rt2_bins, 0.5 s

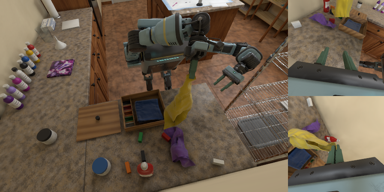R 583 -43 1340, 73 -35 -58, 59 -9 80, 2. L 497 227 1091, 24 -78 -57, -95 -30 1, 45. Base. Camera 932 -287 1763, -57 7 -82, 19 98 -5

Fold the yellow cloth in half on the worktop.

0 128 128 128 128 128 128 255 128 128 128 128 128 128 150 128 128 128
